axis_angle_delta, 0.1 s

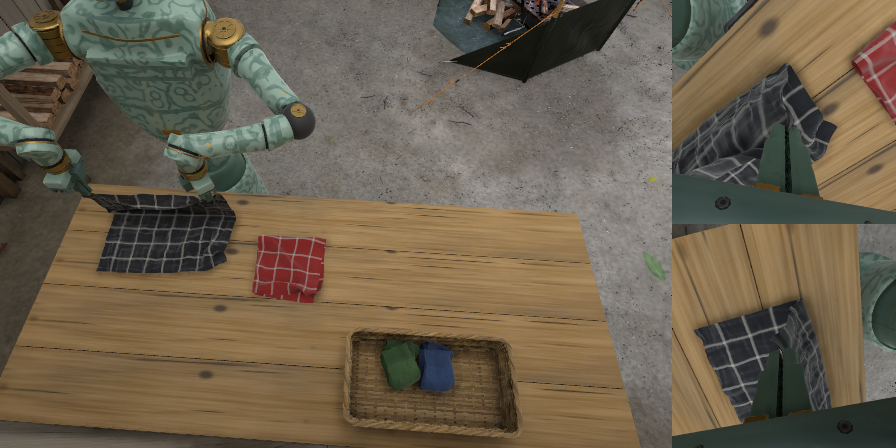R 423 -161 974, -1 0 -100, -100 0 1, 1. L 416 190 968, -1 0 -100, 79 61 -1, 2. Base. Camera 990 580 1900, -48 -2 -88, -6 100 1

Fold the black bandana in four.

right position: 2.7 0.2 -1.0; rotation: -0.64 0.77 -0.04 0.7; gripper: 0.0
left position: 2.4 0.2 -1.1; rotation: -0.39 0.92 0.05 0.5; gripper: 0.0
base: 0.0 0.0 0.0
